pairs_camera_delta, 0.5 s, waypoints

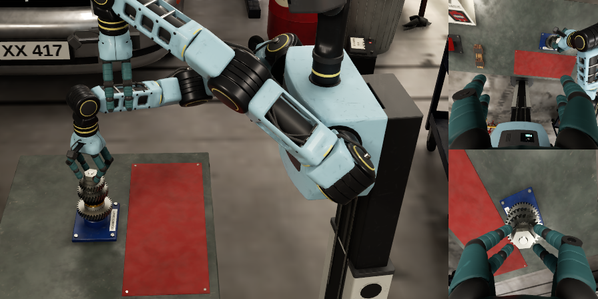R -352 60 1757, -3 80 60, -95 -21 23, 32, tips 18 -24 131, 19 24 131, -19 24 131, -19 -25 132. L -220 -128 1383, -3 81 59, -16 -59 79, 112, tips 19 66 131, 19 -66 131, -19 -66 131, -19 66 131. Base. Camera 1278, 3 -81 -59

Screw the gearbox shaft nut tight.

R: position x=+0 y=+0 z=+0 rotation rx=+1.8 ry=-55.9 rz=-41.2 grip=+1 thumb thumb_x=+0 thumb_y=+0 thumb_z=+0 index index_x=+0 index_y=+1 index_z=+0 middle middle_x=+0 middle_y=+1 middle_z=+0 ring ring_x=+0 ring_y=-1 ring_z=+0 | L: position x=+0 y=+0 z=+0 rotation rx=+0.0 ry=-0.1 rz=+0.1 | base forward=+0 left=+0 turn_left=+0.0
